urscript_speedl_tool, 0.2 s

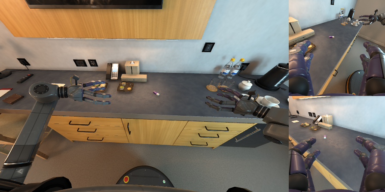R 438 426 415, -55 27 79, 82 -1 57, 116, tips 22 -70 176, 22 65 176, -22 65 176, -22 -65 176. L -239 400 427, 85 34 39, 46 -15 -87, 151, tips 22 88 176, 22 -88 176, -22 -88 176, -22 88 176. Camera 633, 0 72 70, 100 0 0

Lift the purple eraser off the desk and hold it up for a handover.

speedl(in_tool([0.025, -0.077, 0.203, -0.02, -0.27, 0.02]), a=5) # right
rq_move(89) # right
set_thumb([0.000, 0.030, 0.000]) # right
set_index([0.000, -0.036, -0.001]) # right
set_middle([0.000, -0.036, -0.001]) # right
set_ring([0.000, 0.036, -0.001]) # right
speedl(in_tool([0.000, 0.000, 0.000, 0.00, 0.00, 0.00]), a=5) # left
rq_move(0) # left
set_thumb([0.000, 0.000, 0.000]) # left
set_index([0.000, 0.000, 0.000]) # left
set_middle([0.000, 0.000, 0.000]) # left
set_ring([0.000, 0.000, 0.000]) # left
